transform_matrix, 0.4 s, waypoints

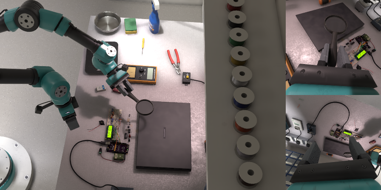R 667 -180 297, 19 -13 -97, -39 90 -20, 80. L 879 77 135, 64 -58 -49, -67 -74 0, 24. Camera 948 -1023 1694, 0 57 -82, 100 3 2
right matrix: -0.900 -0.394 0.189 0.667 -0.420 0.898 -0.132 -0.180 -0.118 -0.198 -0.973 0.297; gripper: 0.080
left matrix: 0.365 -0.673 0.644 0.879 -0.334 -0.740 -0.584 0.077 0.869 -0.003 -0.495 0.135; gripper: 0.024

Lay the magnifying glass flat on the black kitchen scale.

right matrix: -0.740 -0.584 0.333 0.727 -0.655 0.738 -0.161 -0.177 -0.151 -0.337 -0.929 0.254; gripper: 0.076
left matrix: 0.372 -0.664 0.649 0.827 -0.334 -0.748 -0.574 0.165 0.866 -0.003 -0.500 0.134; gripper: 0.000
